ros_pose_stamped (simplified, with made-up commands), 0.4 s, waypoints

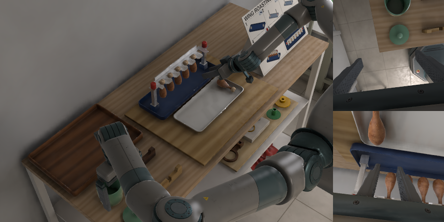R 713 -222 89, 75 0 -66, -1 100 -1, 40. L 479 523 242, 0 0 -100, 0 -100 0, 128. Base. Camera -166 1007 1415, 47 -51 -72, -75 -66 -3
right_pose: {position: {x: 0.7126, y: -0.2220, z: 0.0891}, orientation: {x: -0.004, y: 0.911, z: -0.003, w: 0.412}}
right_gripper: {position: 0.0403}
left_pose: {position: {x: 0.4789, y: 0.5231, z: 0.2420}, orientation: {x: 1.000, y: 0.000, z: -0.001, w: 0.001}}
left_gripper: {position: 0.1280}
base: {forward: 0.0000, left: 0.0000, turn_left: 0.000}

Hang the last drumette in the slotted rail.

right_pose: {position: {x: 0.6312, y: -0.2559, z: 0.0803}, orientation: {x: -0.006, y: 0.928, z: 0.001, w: 0.373}}
left_pose: {position: {x: 0.4789, y: 0.5228, z: 0.2422}, orientation: {x: 1.000, y: 0.000, z: 0.000, w: 0.000}}
